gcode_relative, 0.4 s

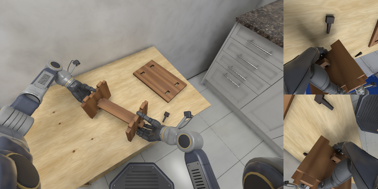R 340 11 119, 54 84 -2, 0 -2 -100, 96, tips 17 -11 123, 21 113 121, 4 111 123, -13 111 120, -28 103 103. L 455 213 120, -47 -88 7, 2 7 100, 96, tips 16 10 123, 21 -113 120, 4 -112 122, -12 -112 119, -28 -104 102. Base. Head 0 57. Camera 103 1 689, 54 0 -84, 0 -100 0

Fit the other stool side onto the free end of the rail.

T1 G91 G1 X5.5 Y9.4 Z0.1 A0.0 B0.0 C0.0 S93.2
T2 G91 G1 X-3.2 Y-6.3 Z0.3 A0.0 B0.0 C0.0 S92.3
